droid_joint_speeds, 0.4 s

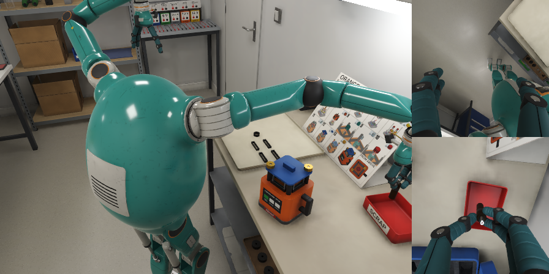R joints 91 46 105 73 91 93 112, 286 -712 145, 3 -2 -100, 85 -53 3, 8, tips 0 -14 145, 12 12 147, -12 10 147. L joints 129 94 -79 114 -51 111 -36, 300 300 391, 0 0 -100, 0 -100 0, 126, tips 0 75 145, 12 -74 147, -12 -74 147. Torso joints 484. Base. Camera -577 -667 772, 66 51 -55, 59 -81 -3

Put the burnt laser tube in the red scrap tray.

[-0.09, 0.19, 0.06, -0.23, 0.02, -0.02, 0.02, 1.00, 0.000, 0.000, 0.000, 0.000, 0.000, 0.000, 0.000, 0.000, 0.000, 0.00, 0.00, 0.00, 0.00, 0.00, 0.00, 0.00, 0.00, 0.000, 0.000, 0.000, 0.000, 0.000, 0.000, 0.000, 0.000, 0.000, 0.000, 0.000, 0.000, 0.000]
